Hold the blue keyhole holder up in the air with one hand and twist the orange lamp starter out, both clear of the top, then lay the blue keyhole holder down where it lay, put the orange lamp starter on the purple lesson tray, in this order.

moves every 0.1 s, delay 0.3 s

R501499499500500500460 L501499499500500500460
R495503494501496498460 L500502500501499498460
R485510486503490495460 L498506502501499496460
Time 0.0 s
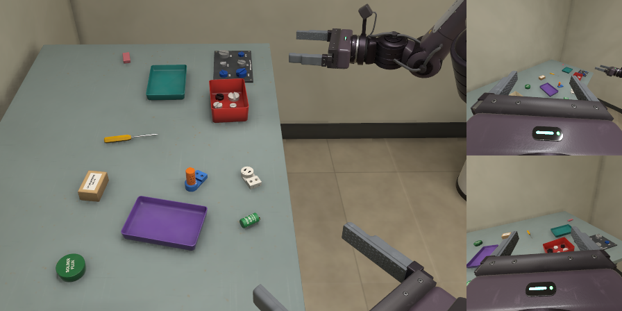C542 R535642502403507523524505597110e623571461 L518599321438507578578501562110e600653247

R478515482504486493500 L496507504501498494500
R476517480504485492460 L496507505501498493500
R477517480504485492469 L496508505502498493460
R478516480504485492500 L497508504502498493460
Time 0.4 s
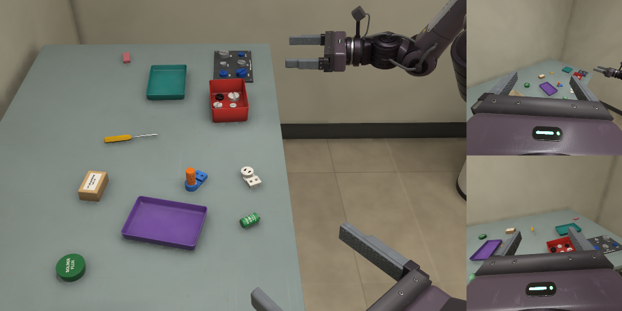C542 R529646498401513511511500599083e618572463 L516601322437510577577496564096e599653247

R479515480504485492500 L497508503501498494471
R479516480504485492500 L497508504501498494500
R479516481504485492500 L497508504502498493500
R479516481503485492500 L497508504502498493500
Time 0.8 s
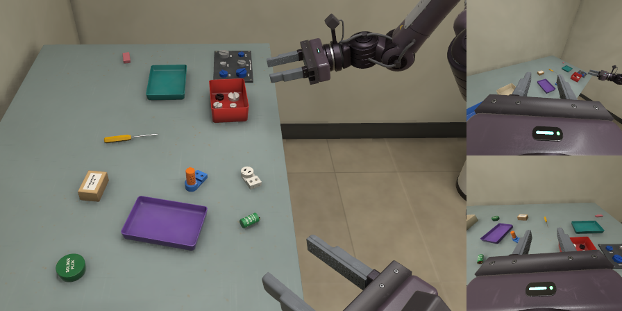C542 R518654489404525490488494599052e608572466 L514605324436515575574487566039e596653248

R479516481504485492500 L497508504501498493500
R479516481504485492500 L497507504501498493500
R480516481504485492500 L496507504501498494500
R480516481504485493500 L496508504501498494500
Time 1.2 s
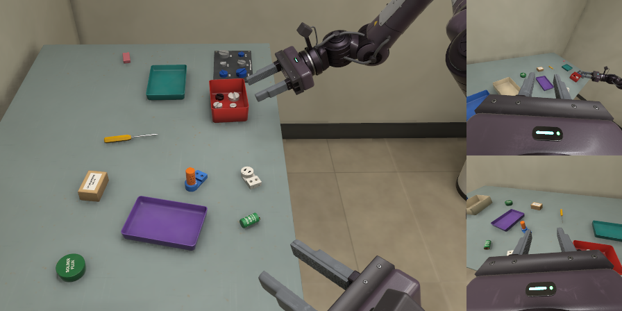C542 R508662481412537470465492593052e598573468 L512609327435520574570477568038e594653248

R480516481504485493500 L497508504502498493500
R481516482504485492500 L497507504502498493500
R481517482504485492500 L497508504501498493500
R480520482504485492500 L497508504501498494500
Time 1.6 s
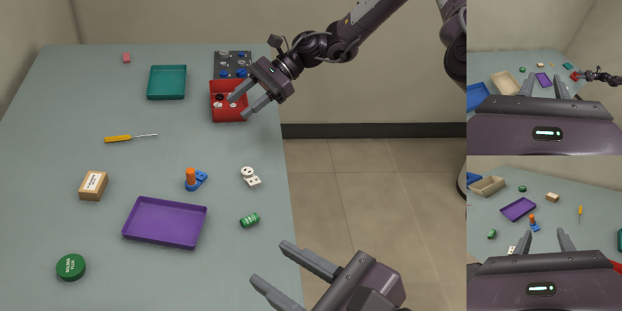C542 R499670473426549453443492582052e589577469 L510612329435525572565469569038e591652249

R480523483505485492500 L497507504502498494500
R481525483505485492500 L497508504502498493500
R483523485504487493500 L497508504501498493500
R487518488503490494500 L497507504501499493500e490501507
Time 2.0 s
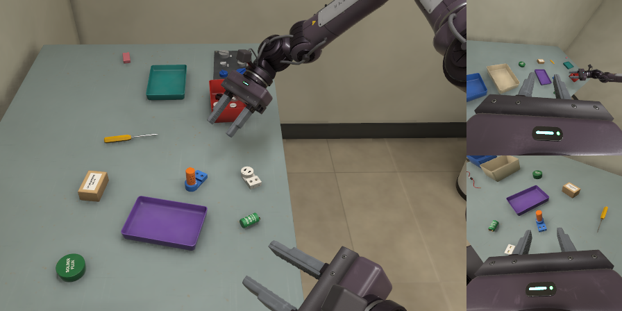C542 R489679465445560441425495566052e579584469 L508616331436530571559461570038e588652250

R494510491502493496500 L499505503501499495500e493501507
R500503495 L501502501
R502499498501500499500
hold
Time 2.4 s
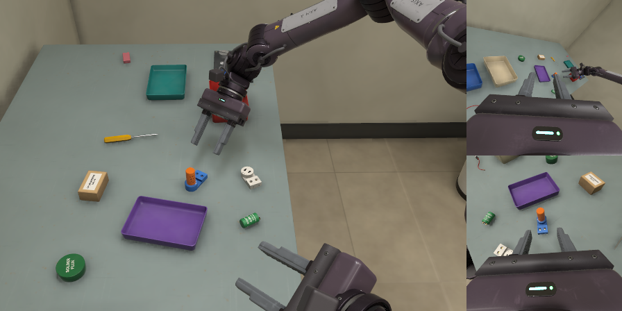C542 R483688460460566436415500553052e570596467 L506619333438535570553454571038e584652253

R502499499
hold
hold
R503499498 L501499498
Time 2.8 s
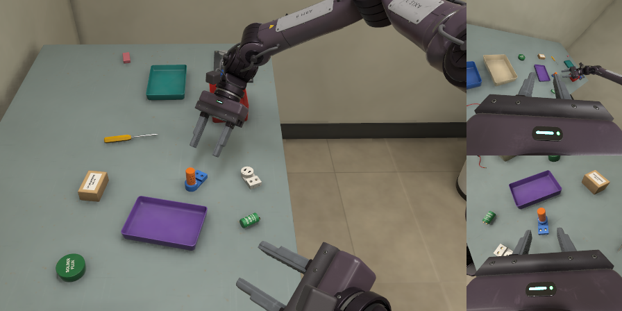C542 R483687460461567437415500552052e570597467 L506619333437535570553454571038e584652253

hold
hold
hold
R501500498
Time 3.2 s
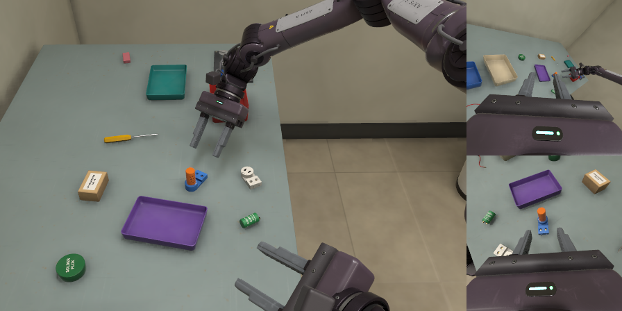C542 R483688460461567437415500552052e570596467 L506619333438535570553454571038e584652252

R498510492
R496519485
R495521485500501500500
R496519488
R498515491
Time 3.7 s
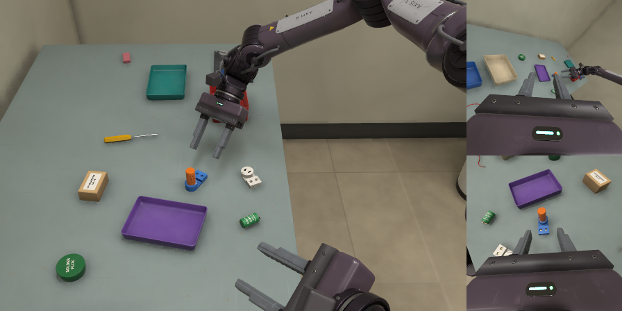C542 R482691458461567437415500552052e569599467 L506619333437535570553454571038e584652252

R499512494
R500506496
hold
hold
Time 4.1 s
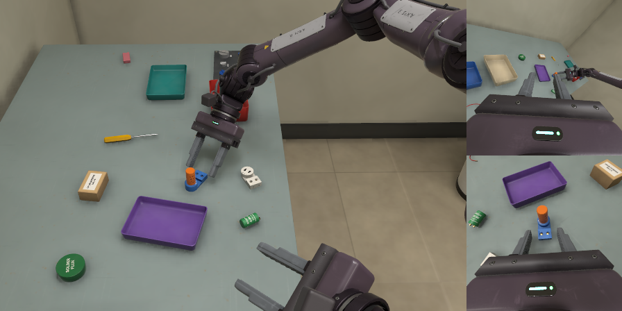C542 R480699453461567437415500553052e566604465 L506619333437535570553454571038e584652252

R501499500500500500460
R501499500500500500460
R502499499500500501460
hold
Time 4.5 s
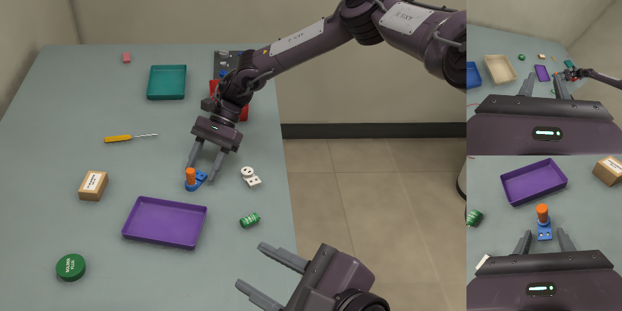C542 R480700453461567437415500553052e566605465 L506619333437535570553454571038e584652252

hold
R501498499501500500463
hold
R501499499500500500500
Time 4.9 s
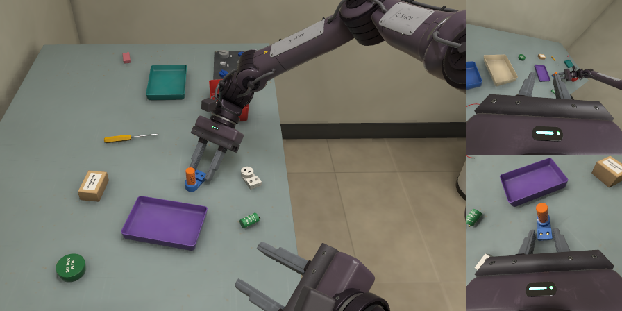C542 R480700453460567437415500553029e566605465 L506619333437535570553454571038e584652252

hold
hold
hold
hold
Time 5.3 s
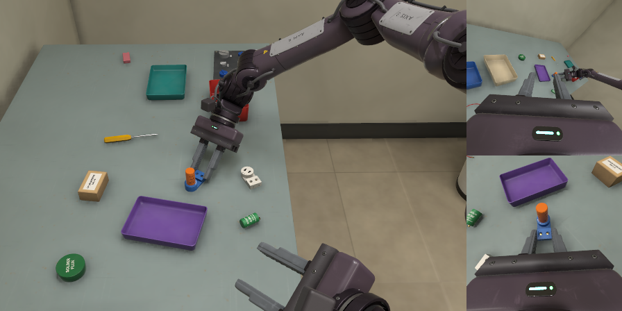C542 R480700453460567437415500553029e566605465 L506619333437535570553454571038e584652252

R502487499 L498506504502498494500e493495497
R502473498 L494514509503497489500e487491494
R502462495502499501500 L492517510503496487500e485491498
R502459487503499503500 L492516510503496486500e484491500
R502468473507498506500 L493516510503496486500e483490500
R502480459510496508500 L493517510503496487500e484493504
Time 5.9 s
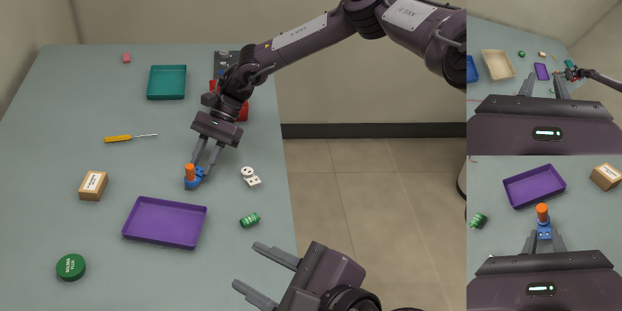C542 R480693452460567438415499553029e570597467 L504624336440540569545446571038e580649251

R502487453511496510500 L492516510503496487500e485495508
R502488453512496510500 L492516510503496486500e484492506
R502489454512496510500 L493516511503496486500e484490503
R502489454512496510500 L493516510503496487500e485493506
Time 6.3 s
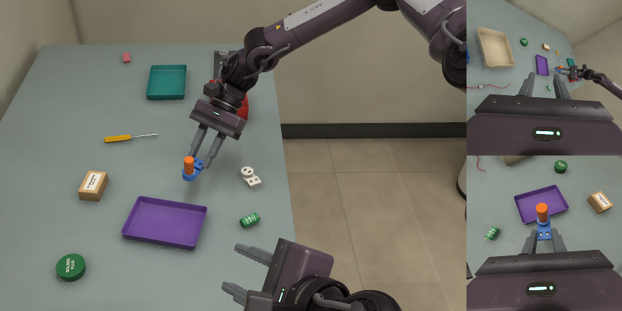C542 R480681439456570444414485549029e576586469 L500631341445549567528435571038e574646252

R502489453512496510500 L493516510503496487500e486495511
R502488453513496510500 L493516511503497486500e486493509
R502488453513496510500 L493515511503497486500e485489506
R501488453512496510500 L493515511503496487500e486492508
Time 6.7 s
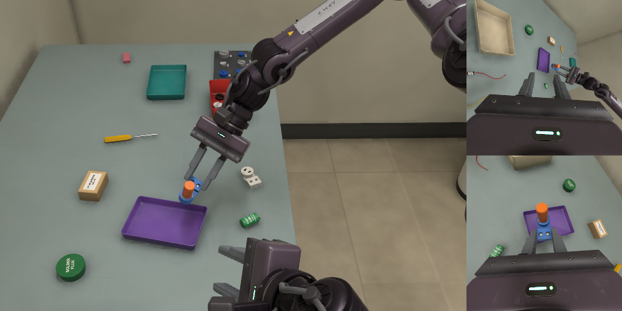C542 R481677419448572455415463539029e578584469 L495639346452557567510428569038e568643255

R501489454512497510500 L493516510503496487500
R502489454512497510500 L493516511503496487500
R502488453512496510500 L492518515502496489500
R502488456512496510500 L491520518501497492500
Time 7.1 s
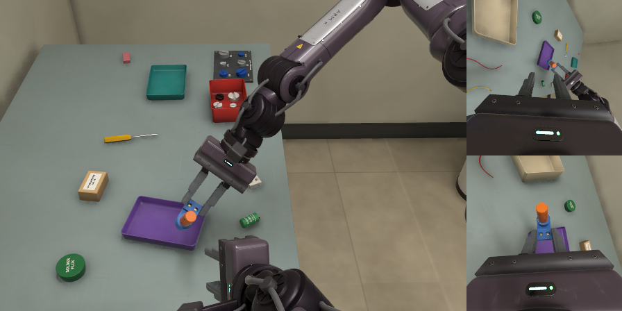C542 R481672398439572465421445525029e573591468 L492646351461563567490425565038e562640259

R502492473508498506500 L491521519501499496500
R501497491 L492518518
L496510511
R502499500 L500502503
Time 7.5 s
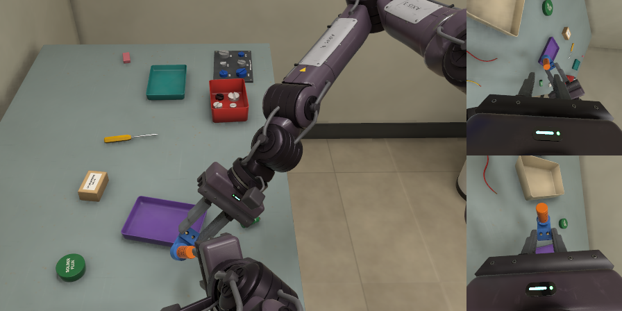C542 R481668379431568474429431510029e564603465 L487655358468567567476426562038e559640266

hold
L502499498
hold
hold
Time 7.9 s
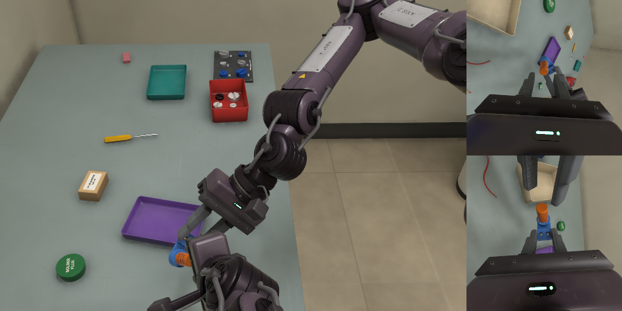C542 R481667379431568475429430509029e564603465 L485659363468566567476425562038e558640268

hold
L502498500
hold
hold
hold
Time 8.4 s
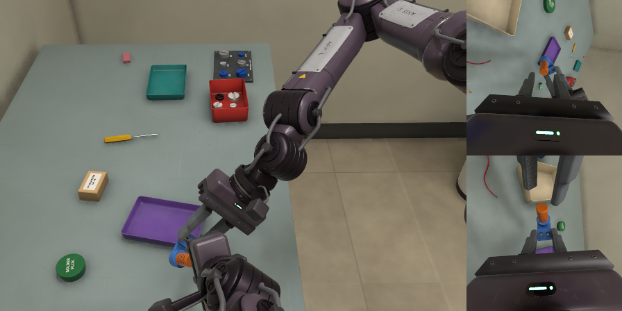C542 R481667379431568475429431509029e564603465 L485659362468566567476425562038e559640268

L497508506
L493516512500500499500
L492515513
L493511509
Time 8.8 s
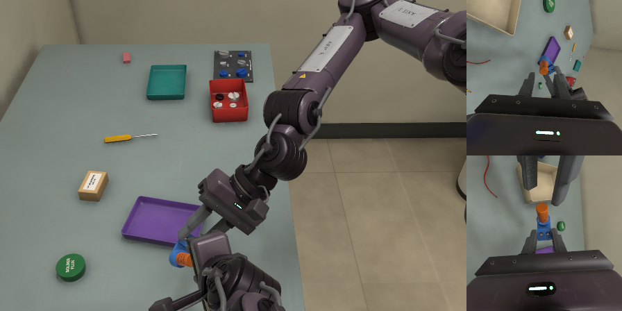C542 R481667379431568475429430509029e564603465 L485660364468566567476425562038e558640269

L497505504
L500501500
hold
L502499499500500500462
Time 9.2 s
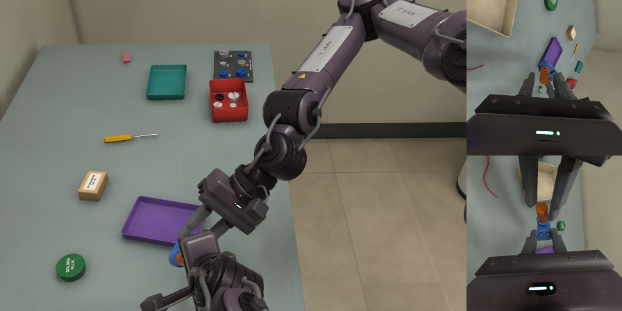C542 R481668379431568475429431509029e564603465 L481666368469567567475426562038e557640272

hold
hold
hold
hold
hold
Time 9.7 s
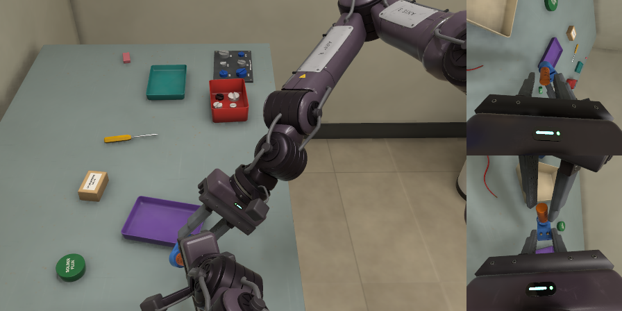C542 R481667379431568475429431509029e564603464 L482666368468567567475426562038e557640273

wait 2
L501500499500499500500
L501500499504495497500
L501499499508491493500
L501499499510489490500
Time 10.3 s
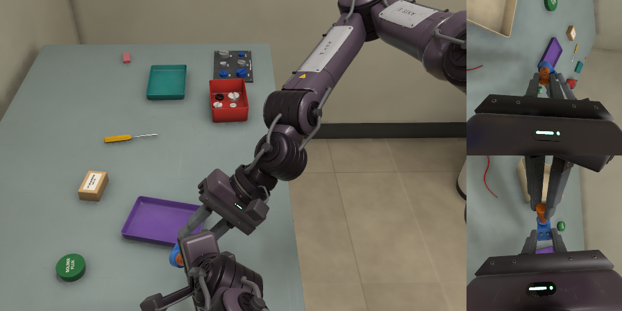C542 R481667379431568475429431509029e564603464 L482665368468567567475426562020e557640273

L501499499510488490500
L501499499510487490500
L501499499510488490500
L502498498510488490500
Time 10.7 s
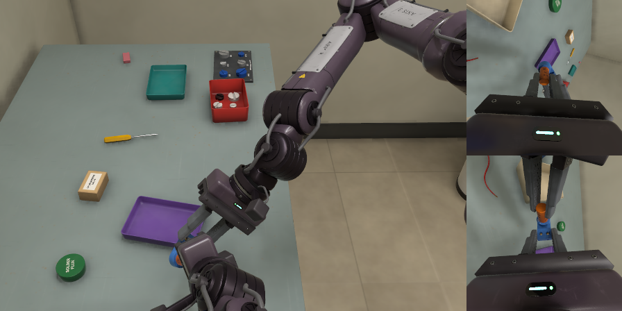C542 R481668379431568475428431509029e564603464 L482665368467562571459423549020e561644273

L502498498510488490500
L502498498510488490500e514512508
L502498498510488490500
L502498498510489491500
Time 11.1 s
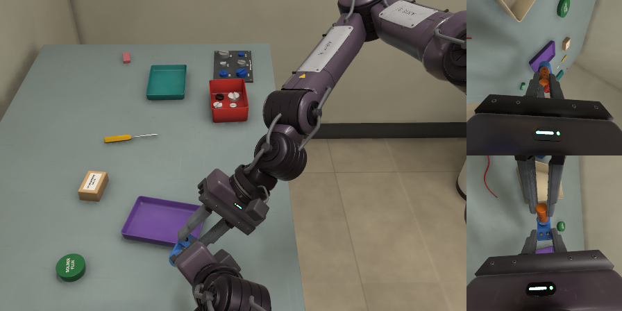C542 R481667379431568474429431509029e564603464 L482665368463557573440425528020e567649274

L502498498508491492500
L502499498505494495500
hold
L501499499
